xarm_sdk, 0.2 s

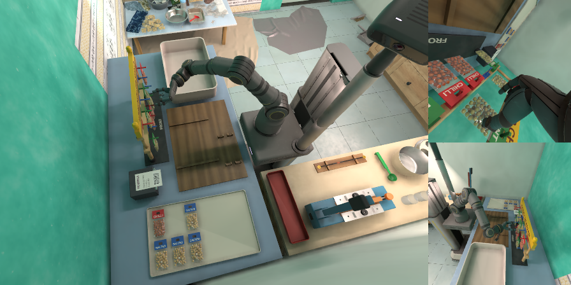R 587 -169 209, 99 3 -12, -4 100 -6, 39, tips 12 4 104, 13 74 105, 5 37 62. Base. Camera 489 485 1001, -13 -42 -90, -97 23 3
arm.set_servo_cartesian([587.3, -168.6, 208.8, -153.8, 82.3, -151.8])
arm.set_gripper_position(408)
arm.move_thumb(12.5, 4.0, 104.5)
arm.move_index(12.7, 74.0, 105.1)
arm.move_middle(5.3, 36.6, 62.2)
base.move(0.0, 0.0, 0.0)

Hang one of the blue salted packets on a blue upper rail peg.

arm.set_servo_cartesian([577.0, -112.3, 195.5, -79.3, 72.7, -69.8])
arm.set_gripper_position(398)
arm.move_thumb(12.4, 3.9, 104.5)
arm.move_index(12.6, 73.3, 105.1)
arm.move_middle(5.3, 36.6, 61.6)
